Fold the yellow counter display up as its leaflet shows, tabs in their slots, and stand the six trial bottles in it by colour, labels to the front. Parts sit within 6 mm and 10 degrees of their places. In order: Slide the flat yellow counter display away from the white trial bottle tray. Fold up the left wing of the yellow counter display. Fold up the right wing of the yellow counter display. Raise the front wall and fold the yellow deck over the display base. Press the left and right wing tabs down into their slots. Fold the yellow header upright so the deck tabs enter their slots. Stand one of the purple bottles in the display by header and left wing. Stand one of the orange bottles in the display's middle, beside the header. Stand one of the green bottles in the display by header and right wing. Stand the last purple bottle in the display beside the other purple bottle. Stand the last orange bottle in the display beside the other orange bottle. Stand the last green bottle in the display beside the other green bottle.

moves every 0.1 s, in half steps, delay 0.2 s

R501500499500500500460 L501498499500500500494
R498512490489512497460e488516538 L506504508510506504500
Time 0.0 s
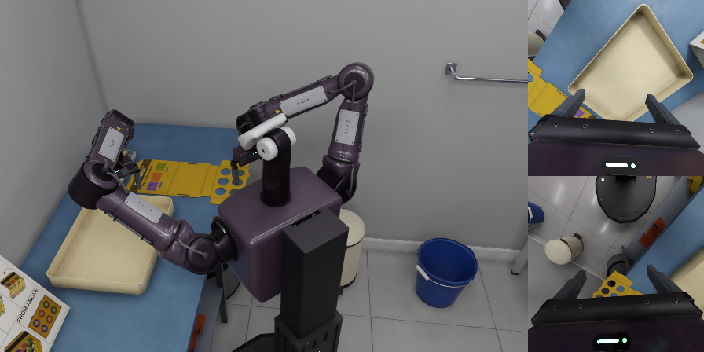C541 R488764551500600500417500444110e562664534 L384764530500600500417500444110e400686457

R491530475467532494460e480544592 L513514521526512514500
R485542469456542491500e482572619 L518518531536516518500
R484544468453546491460e489582609 L519518535539518518500e465544444
R485540469453546494460e500578586 L522516535540518516500e461560451
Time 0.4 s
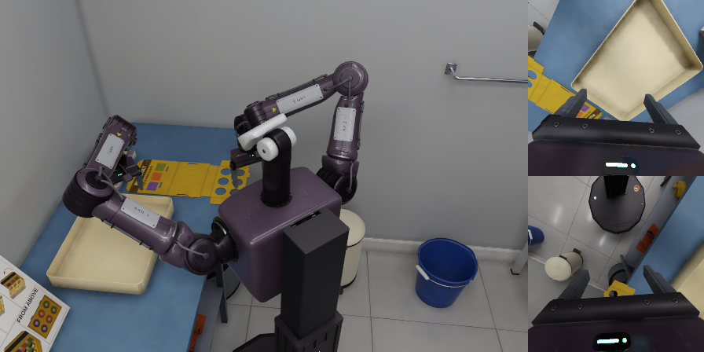C541 R486770546503598479407495463083e559673551 L386767534492598516413501451104e396690449

R485536469455546495471 L523514534540516516500e465562455
R485536469453544494500 L525514532540512516500e475556459
R487534473452544495500 L529514536541510515500e477560464
R485532478453546497500e541604550 L533514538544508512500
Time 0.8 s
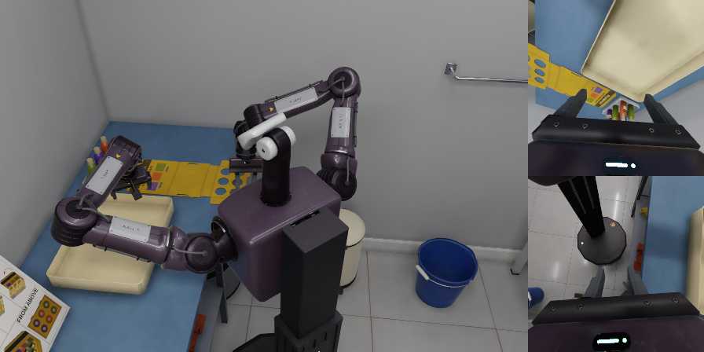C541 R482778539495584446400494500040e562690567 L390771542484587546407502463104e389702438

R486530480453546497500e546608539 L536514538544504512500
R488528483453544497500 L542512537544498509500
R490526485452544498500 L546512539544496506500
R488526486452544498500 L549512539544494506500e486550517
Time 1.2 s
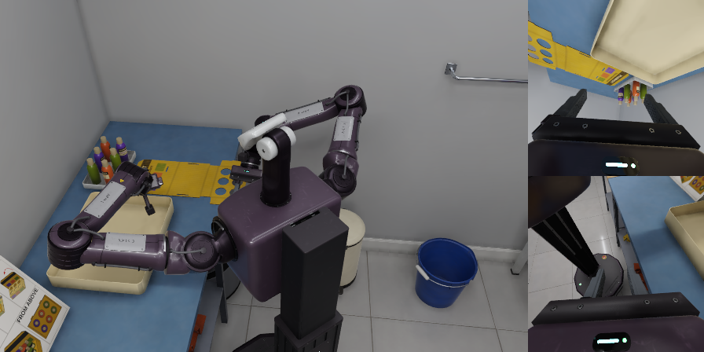C541 R478785535474560424406504535040e572713576 L398774552479566572406506467104e386713432

R490524490452544498500 L553512537544490503500e486548534
R490520493455542498500 L550514534540486499500e491526561
R493518496459538499500 L550516532534482497500e497512592
R494518497459536499500 L551518530530480495500
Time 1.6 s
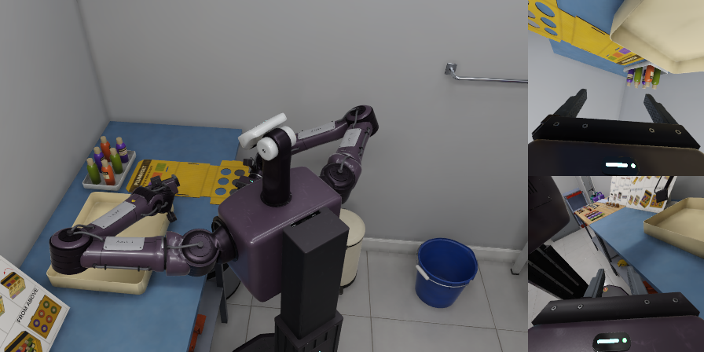C541 R476791533449532420423524559040e583730574 L409777560471539587409515462104e383721440

R494518500455538498500 L554524530522476491500
R496520501452542498500 L559532531517470486500
R497520503452544498500 L561536531511468483500
R499520504450544497500 L559538529502468480500
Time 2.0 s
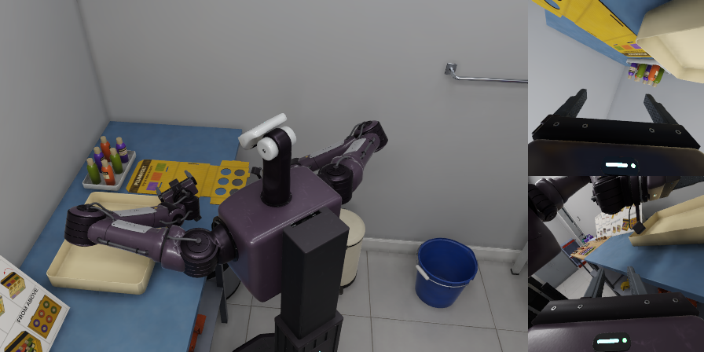C541 R474796533427507432443548567040e590741570 L421783567456527586419530449104e386726467

R497520506452542495500 L550542520493468479500
R497520506453542494500 L541546515484470479500
R497520506453542497500 L533548512476476479500
R500522508453544497500 L526550508468480478500
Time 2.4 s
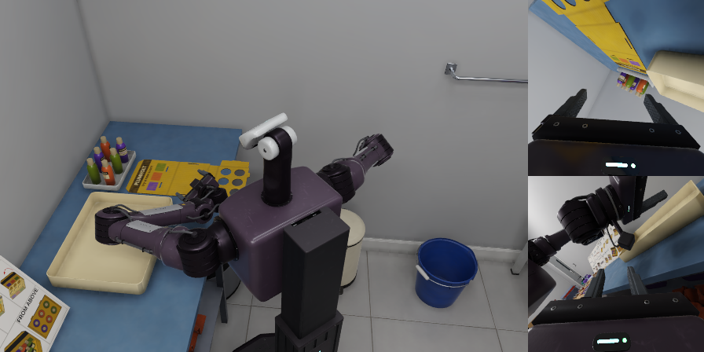C541 R474801535409490461467574559040e594751565 L432792573441539571440538429104e395753480

R503524508453544494500e491548486 L518548504464484479500
R503524508453546494500 L517546503463488481500
R503526508453546494500 L514544500461490482500
R503528508453546494500 L513542498461492482500
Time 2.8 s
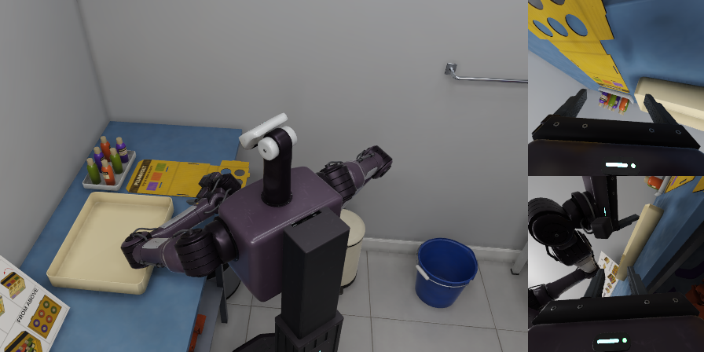C541 R475806538401487498487593536040e593762561 L437803575442565548456524414104e411778481

R504528510455548492500 L513542498461492482500
R504526507459544494500 L511538497463494484500
R503516503474528498500 L507522498479498490500
L503506497494500497500
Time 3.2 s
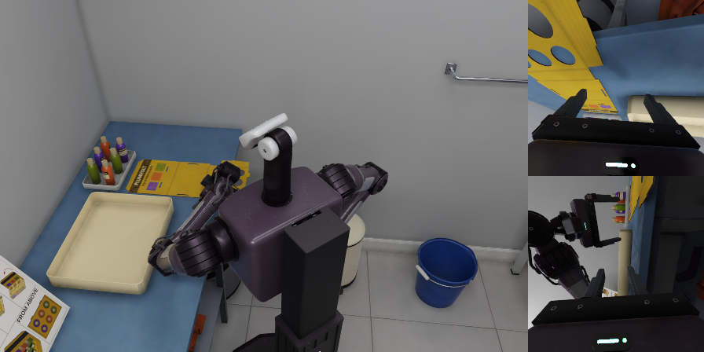C541 R476813541407499538499600501040e590775554 L440814575451585520463501407104e427788485

hold
hold
hold
hold
R499498496 L499496499
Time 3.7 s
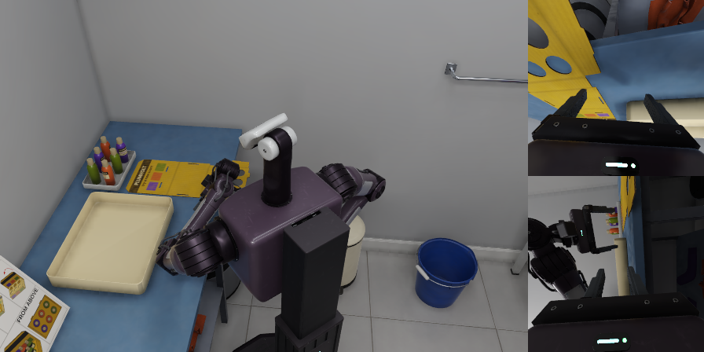C541 R476813541408499539499600500040e589777553 L440814575451585520463500407104e428788485

R497496494 L499496496
L499496496
L500498497
hold
hold
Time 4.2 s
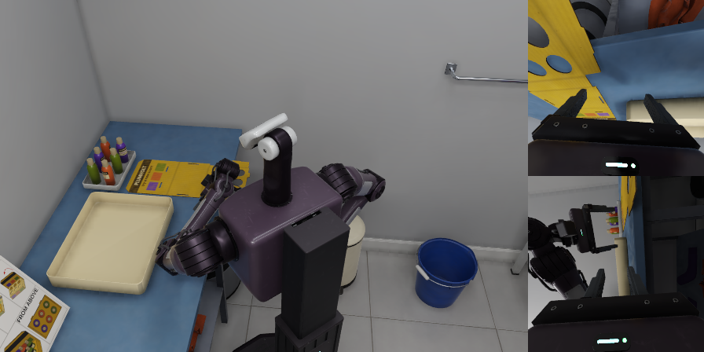C541 R476813540408499539499600500040e589777553 L440813575451585520463500407104e428788485

B501498501
B502491505
B505481510
B508470514
B510461518
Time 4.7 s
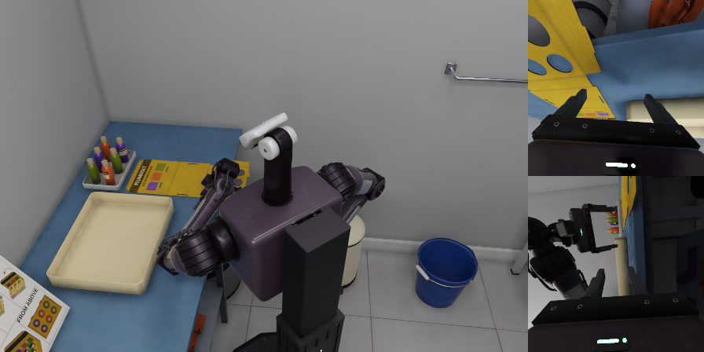C541 R477813542407499538500600500040e590777557 L441813576451585519464500407104e431788487

B512455523
B513450526
B514445527
B515443528
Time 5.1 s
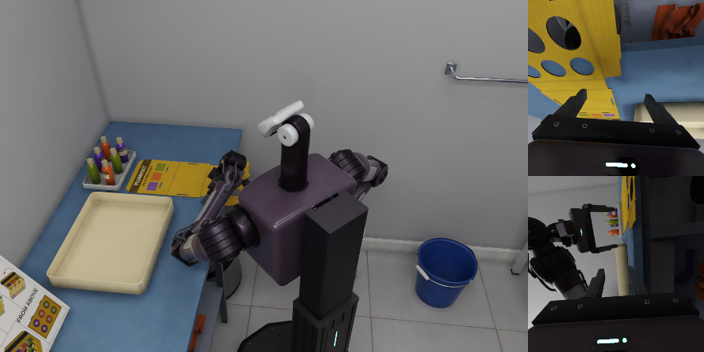C541 R485813556405499532499600500040e597777578 L447813587449585516471500404104e442788497

B516443529
B516444529
B515446527
B513451525
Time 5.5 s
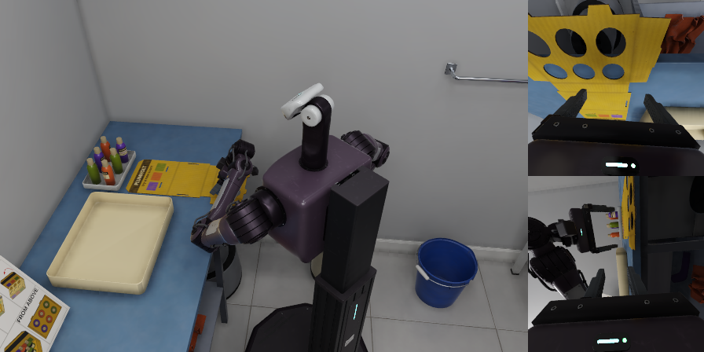C541 R494813573403499523499600500040e603777605 L453814601448585511479500402104e456788511

B511458521
B509466517
B507475513
B504484508
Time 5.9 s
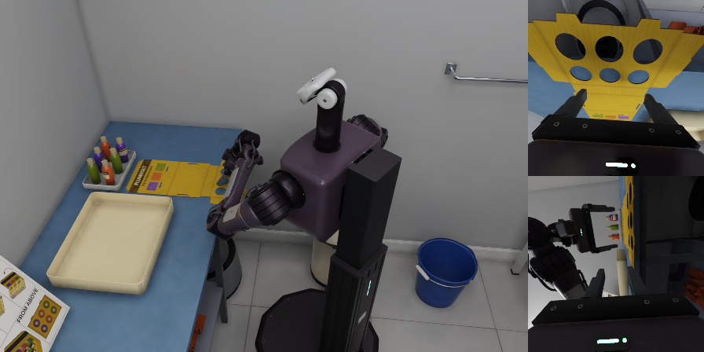C541 R500813587401499516499600500040e606777626 L457813612447585507486500401104e466788522

hold
hold
hold
hold
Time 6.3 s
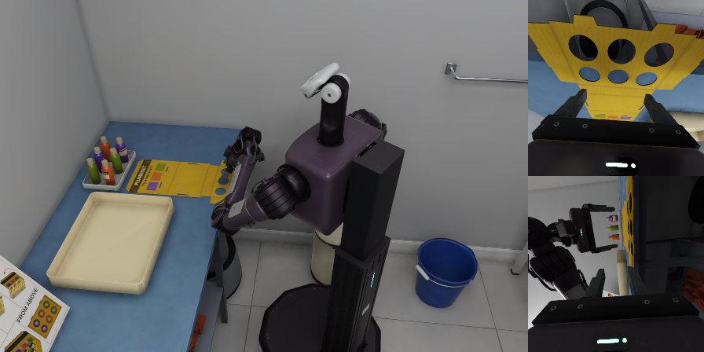C541 R500813590401499515499600500040e606777630 L457813614447585507487500401104e468788524

hold
hold
hold
hold
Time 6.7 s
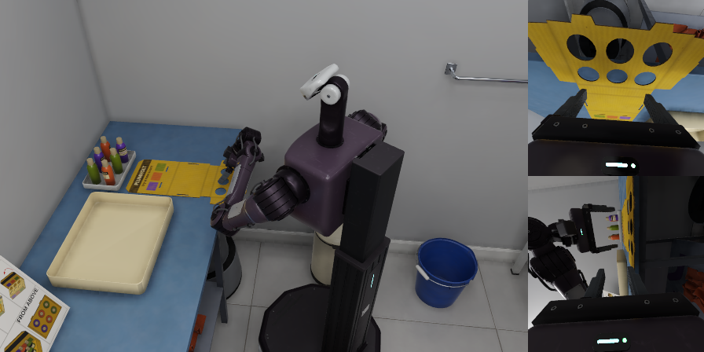C541 R500813590401499515499600500040e606777630 L457814614447585507487500401104e468788524

hold
hold
L496530498
L493558497
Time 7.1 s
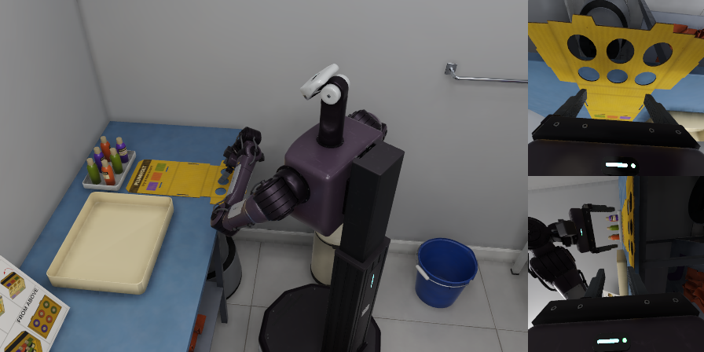C541 R500813590401499515499600500040e606777630 L457813614447585507487500401104e468788524

L495554496
L498534497
L501516497
L501504497
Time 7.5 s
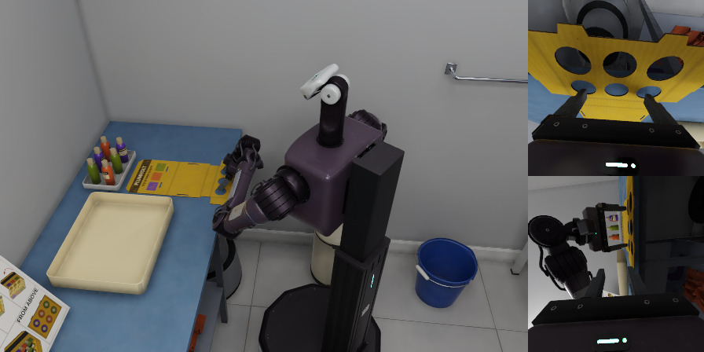C541 R500813590401499515499600500040e606777630 L456824614447585507487500401104e469790522

hold
L501502497500498500471
hold
hold
hold
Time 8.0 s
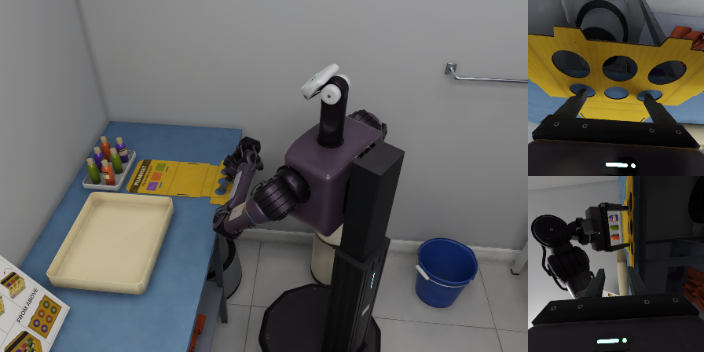C541 R500813590401499515499600500040e606777630 L456825614447584507488500401104e469790522

hold
L501502497499500498500
hold
hold
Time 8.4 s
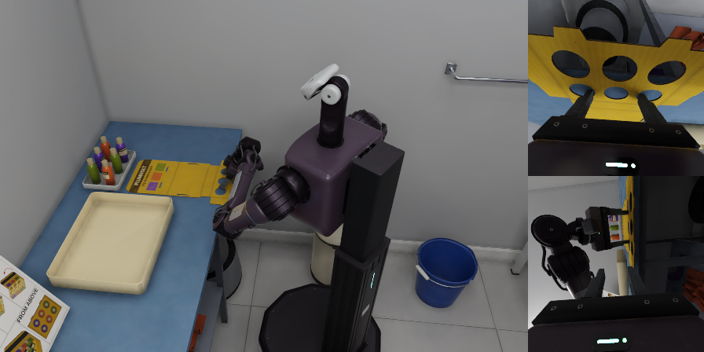C541 R500813590401499515499600500040e606777630 L456825614447585506488500401078e469790522

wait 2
L519502512
L538502528500502500500
L546502537
L546502537
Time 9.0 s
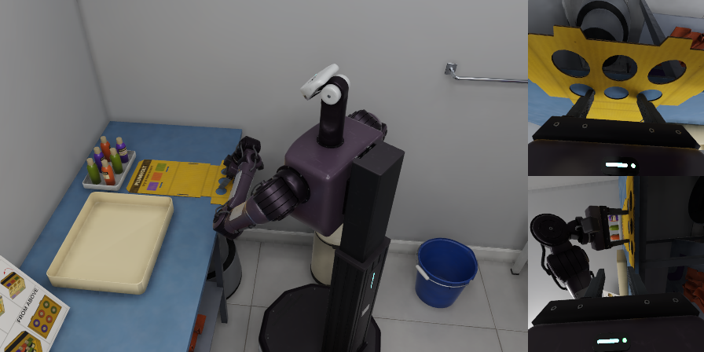C541 R500813589401499515499600500040e606777630 L459825616447585506488500401077e471789526

L544500534499502498500
L537498529502504499519
L521496515
hold
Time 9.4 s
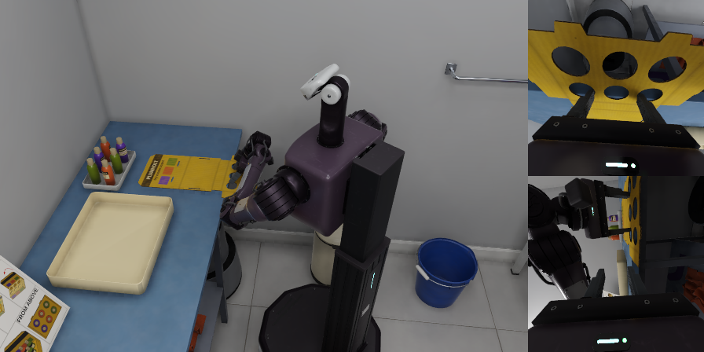C541 R500813590401499515499600500040e606777630 L469825625447585507486499401077e477787534

hold
hold
hold
hold
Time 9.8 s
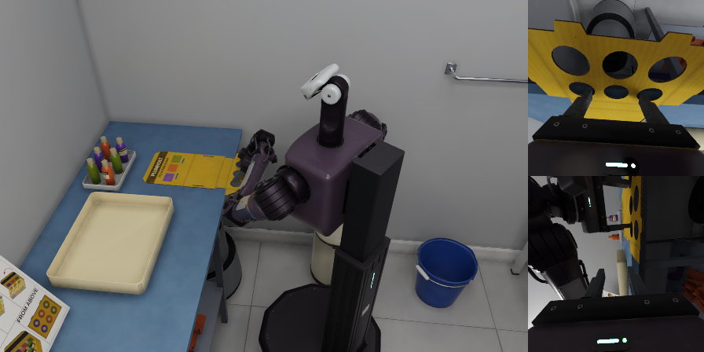C541 R500813590401499515499600500040e606777630 L470825626447585508486500401096e477787534

hold
L482464494500508500460
L460434492503516501460
L430444489504524502460
L406468488502530503500
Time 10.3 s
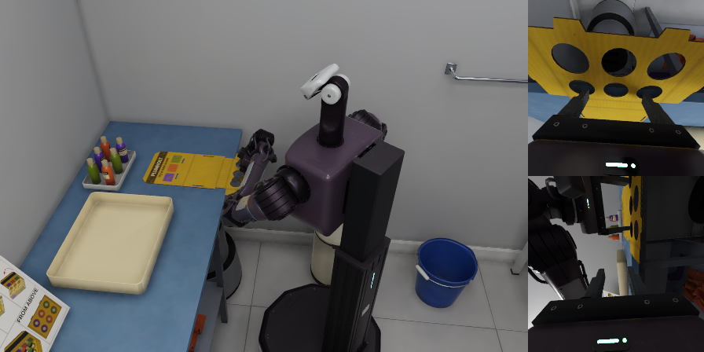C541 R500813590401499515499600500040e606777630 L467819625448585510481501402096e474787532

L395484489501530502500
L393490490498528501460
L393496490494526501460
L393500490493524500466
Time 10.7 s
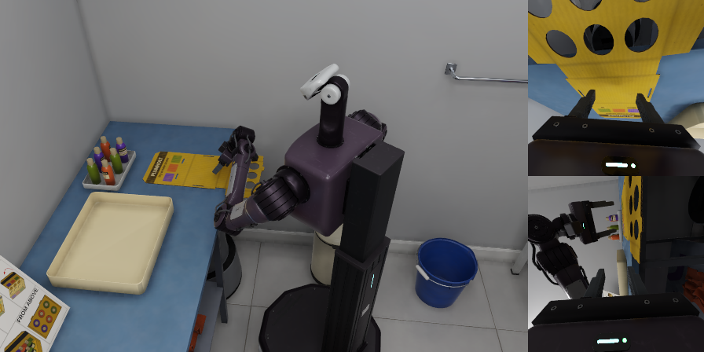C541 R500813590401499515499600500040e606777630 L443813623451584523458501409056e470790523

L393502490493524497500
L395506489492522495500
L395506489494522494500
L395504489495524491500
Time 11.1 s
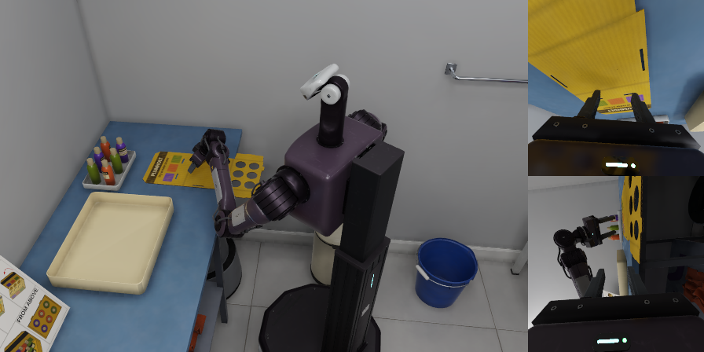C541 R500813590401499515499600500040e606777630 L422814621457586526444497418041e471790524

L397504488496526490500
L407502489498526489500
L445500491499516494500
L485496495
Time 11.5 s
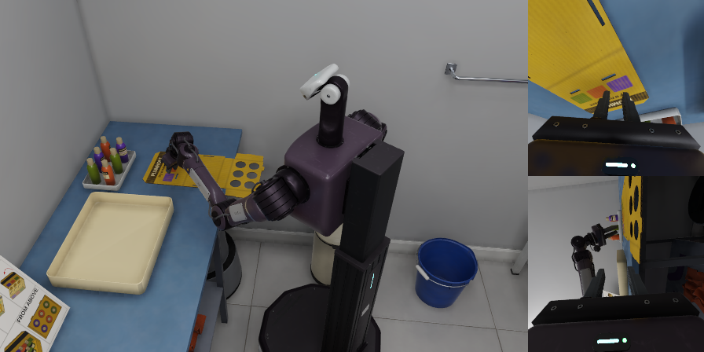C541 R500813590401499515499600500040e606777630 L398815619469590530429499430022e465782531

hold
hold
hold
hold
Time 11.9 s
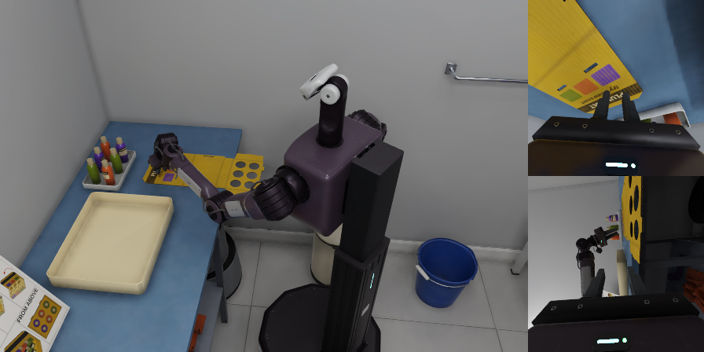C541 R500813590401499515499600500040e606777630 L394815619471591531425499434022e464780531

hold
L501500497
hold
hold
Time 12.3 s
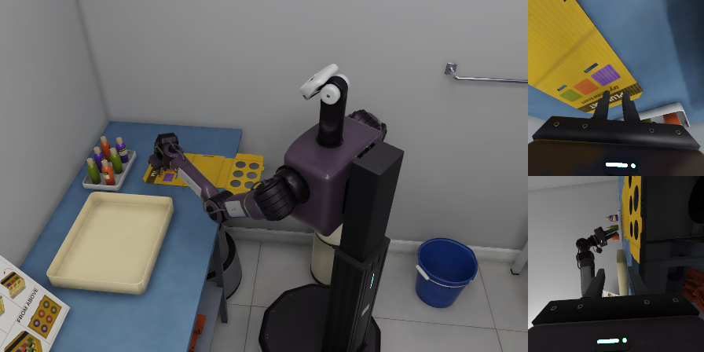C541 R500813590401499515499600500040e606777630 L394816619471591531425499433022e464780531

hold
R480528503 L503512498502500499500
R462556507 L503524498
R449554508 L503532498
R444540508501498497500 L503528498
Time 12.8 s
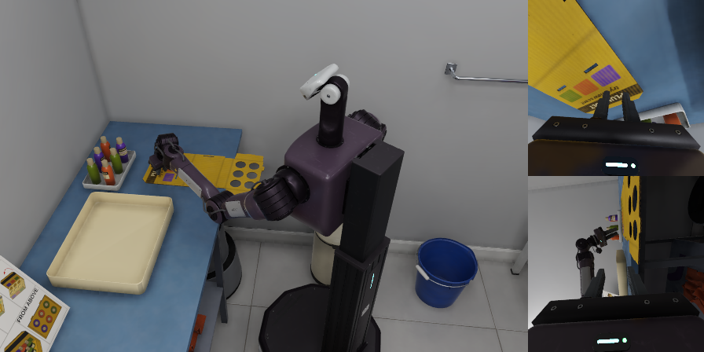C541 R497817590401499515499600500040e603781629 L394818619472591532425500433022e465781531

R442522509 L505522497499500498500
R442508509 L503514498
R440500509e458510500 L502510499
R444498508e459508502 L501510497
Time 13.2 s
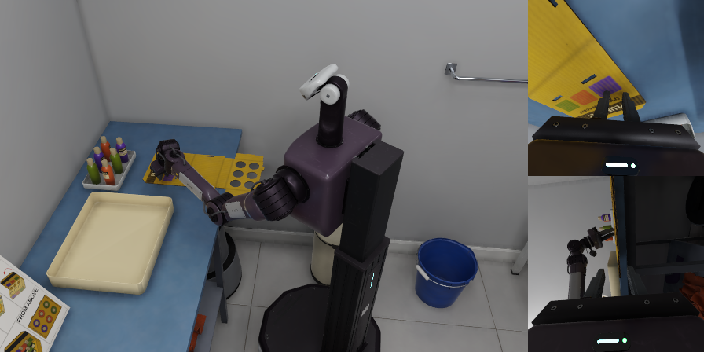C541 R483825593401500514500600500040e595785627 L395824619472591531425500433022e465782531

R467498504 L502510496
R491500501
hold
R500498500500500500460
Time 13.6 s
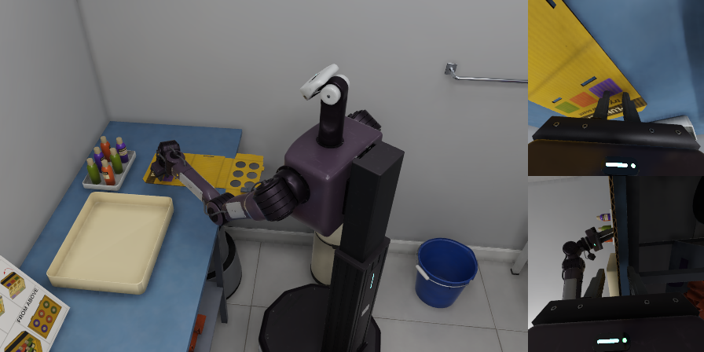C541 R475825594401500514500600500040e590786627 L395824619472591532425500433022e465782530

hold
hold
R501500497
hold
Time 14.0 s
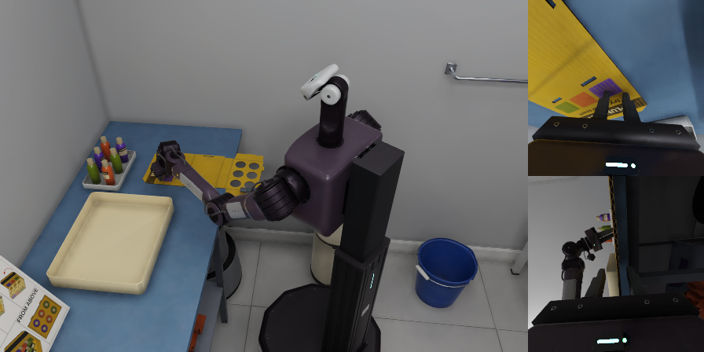C541 R475825594401500514500600500023e590786627 L395824619472591532425500433022e465782530

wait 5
R502500499
hold
hold
R503494501474500504500
R501488502450500507500
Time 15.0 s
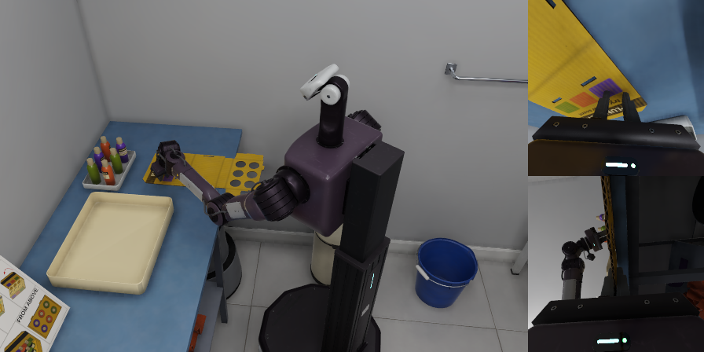C541 R475825594401500514500600500003e590787627 L395824619472591532425500433022e465782530

R502486503444500508500
R502488503442500509500
R502488503442502509500e507496500
R503488505441502508500
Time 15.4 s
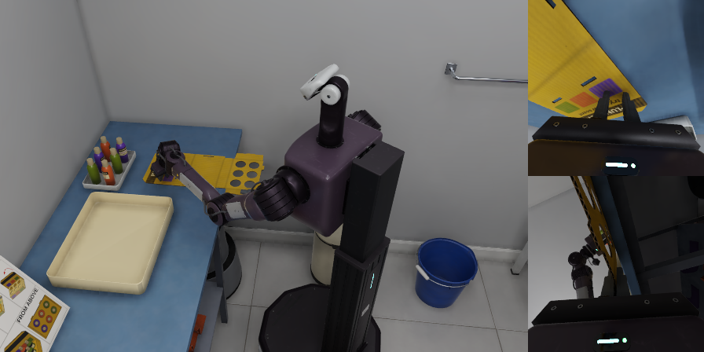C541 R475823595401500514495594466003e593786627 L395824619472591532425500433022e465782530

R502488508441500508500
R502490508444500508500
R502492508444502508500
R504492510442502509500
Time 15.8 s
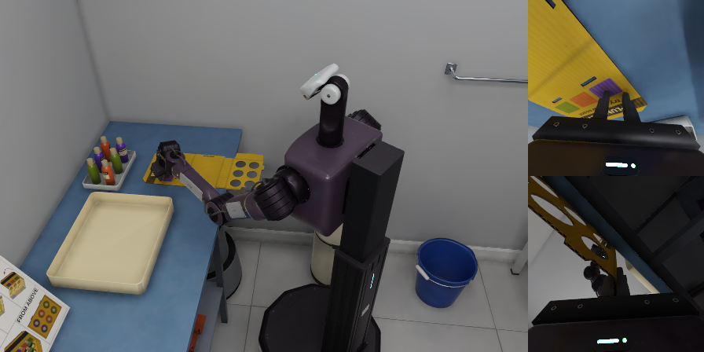C541 R475821597401500514490569428003e595785627 L395824619472591532425500433022e465781530

R502494511441502508500
R502494511441500508500
R503496512442500509500e507496503
R503498512444502508500
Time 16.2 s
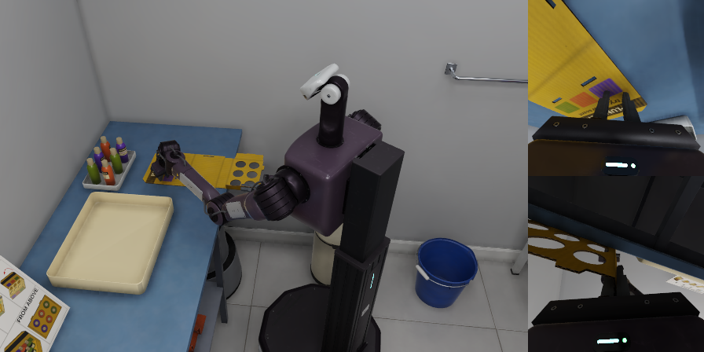C541 R476819599401500514487525404003e599784627 L395824619472591532425500433022e465781530

R503500512444500508500
R503500512441500508500
R504502510441502508500
R502502508452502506500
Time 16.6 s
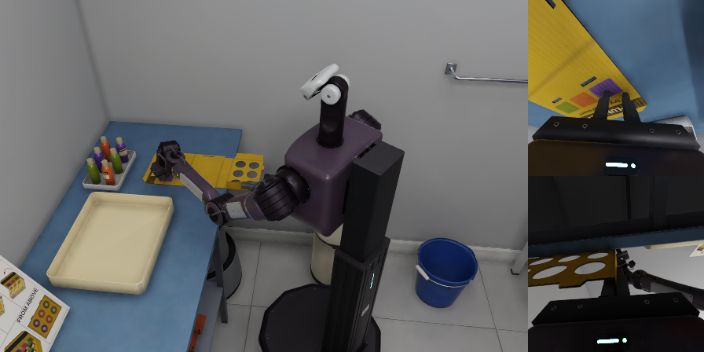C541 R476819602401500514486486402003e601784627 L395824619472591532425500433022e465782530

R502500499496500500500
R500498488544500494500e487500506
R500496484565500491500e484500508
R498496485562500490540e486500504 L500510496
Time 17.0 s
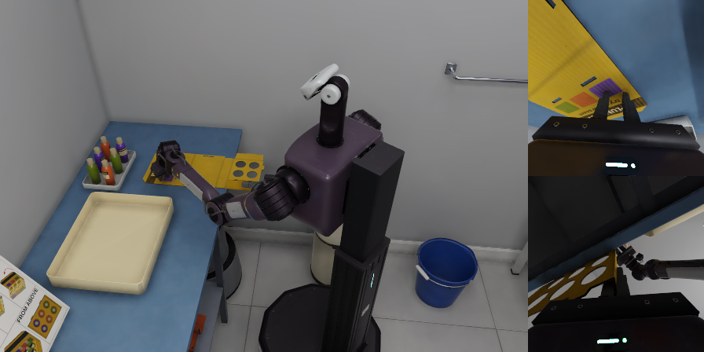C541 R476819603401500514487470405003e601784626 L395824619472591532425500433022e465782530

R498498489538500493540e492500502
R500500496512500497540e496500500
R501500497502500499540
R500498500500500500537
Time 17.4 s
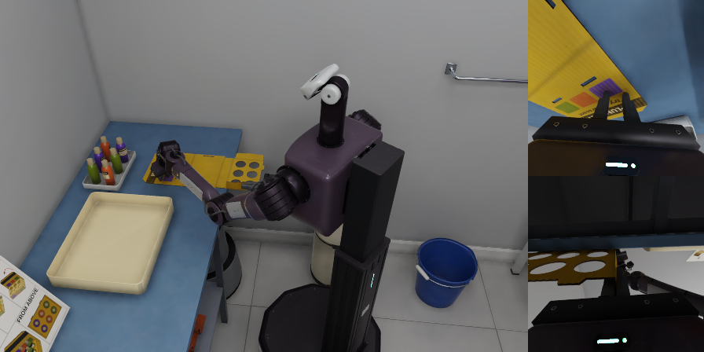C541 R476819600401500514486507401015e599784627 L395824619472591532425500433022e465781531

hold
hold
hold
hold
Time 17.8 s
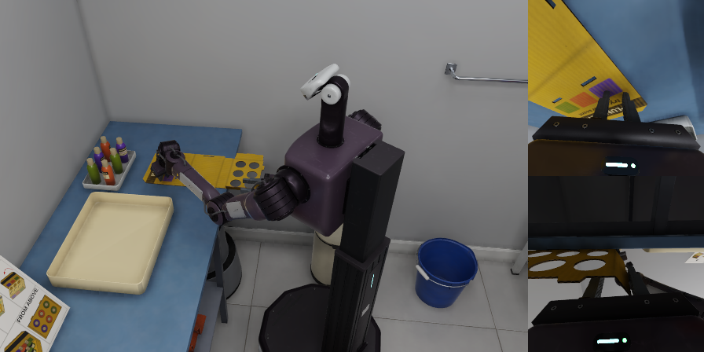C541 R476819600401500514486507401043e599784627 L395824619472591532425500433022e465781531

hold
hold
hold
R550500490
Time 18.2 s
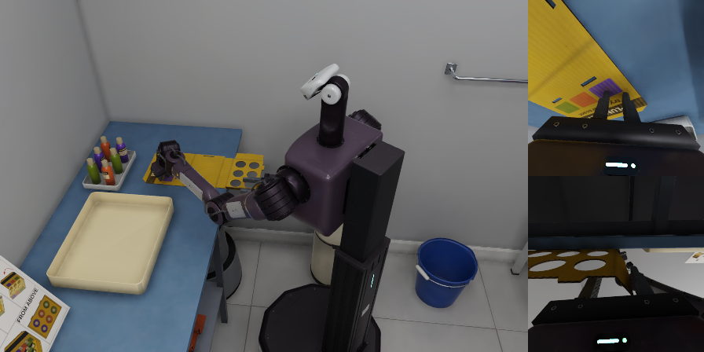C541 R476819601401500514486507401052e599784627 L395824619472591532425500433022e465781531

R598500487496500500488
R602502501480500503500
R580504519464500506500
R556504534450500510500
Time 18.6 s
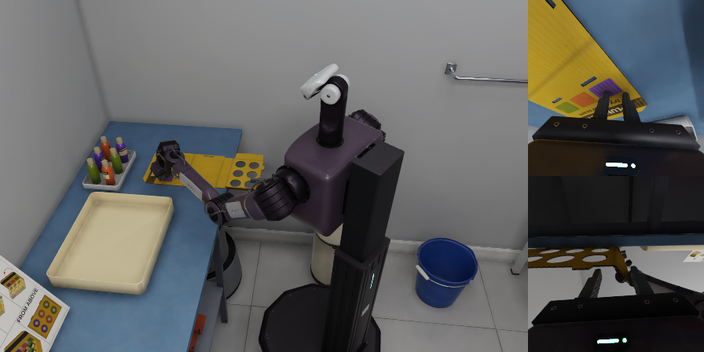C541 R492819600401501514486500401052e610778628 L395824619472591532425500433022e465781531

R539506544441500510500e523468511
R530508552438500510500e515470512
R524508558438500510500
R521510565438500510500
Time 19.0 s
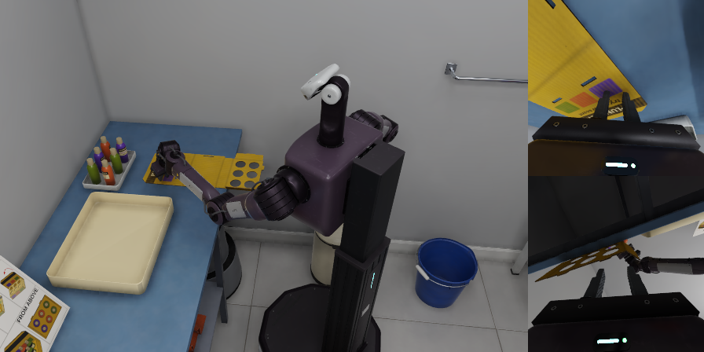C541 R502821608401500514487463408040e617770630 L395824619472591532425500433022e465781531

R516510568438500510500
R510508574438500510500
R506508578440500509500
R499508583440500509500
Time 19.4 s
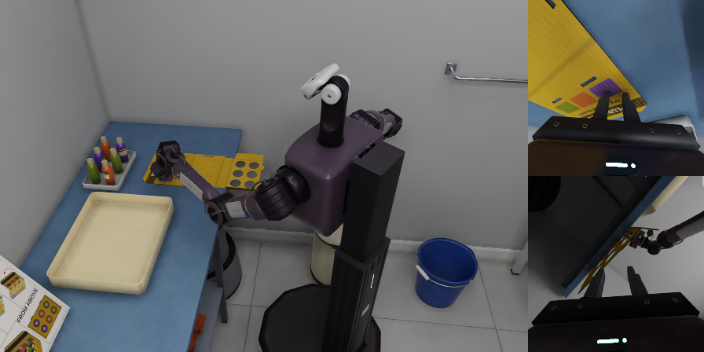C541 R506823623401499514492424436040e619766631 L395824619472591532425500433022e465781531

R495508588437500508500
R489506589437500508500
R487504583443500507500
R491502550464500503500
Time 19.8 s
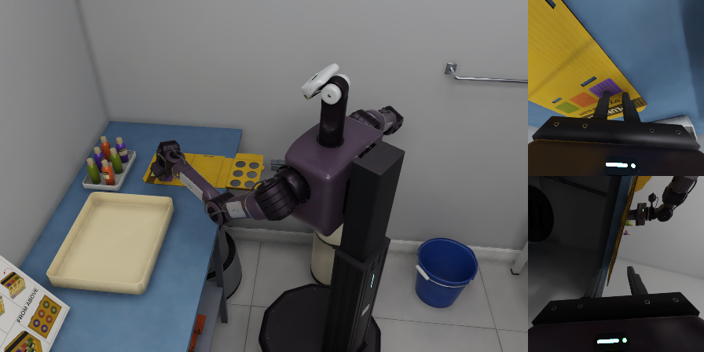C541 R505825643401499514498402478040e619765632 L395824619472591532425500433022e465781531

R498500515
hold
R501498497500502500500
hold
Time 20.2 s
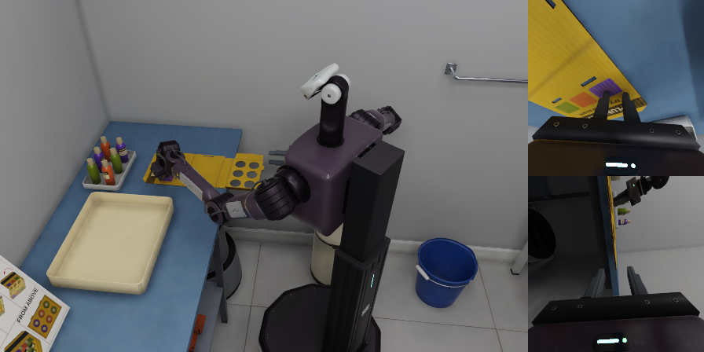C541 R504825652401500514500400500040e618765632 L395824619472591532425500433022e465781530

R493498497
R469500500
R447500505e467520508
R440498506
